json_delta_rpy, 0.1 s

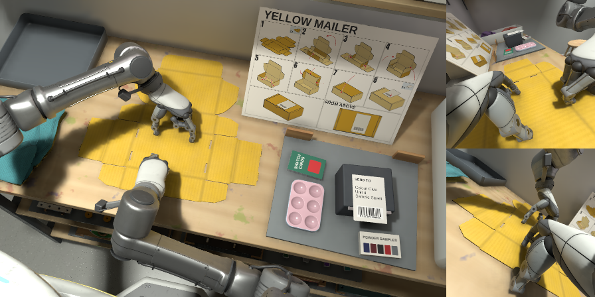R 433 45 9, 14 6 -99, 99 4 14, 33, tips 14 15 123, 17 81 123, 7 47 80, -11 43 71. L 570 22 19, -37 0 -93, -4 100 2, 55, tips 11 -2 134, 17 -99 135, 7 -47 80, -11 -44 71. Base. Camera 101 -188 969, 43 7 -90, 20 -98 2

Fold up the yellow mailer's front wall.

{"right": {"position": {"x": 0.5, "y": 0.7, "z": 1.5}, "grip": 0.18, "thumb": {"thumb_x": -0.2, "thumb_y": 1.2, "thumb_z": 0.3}}, "left": {"grip": 0.39}}
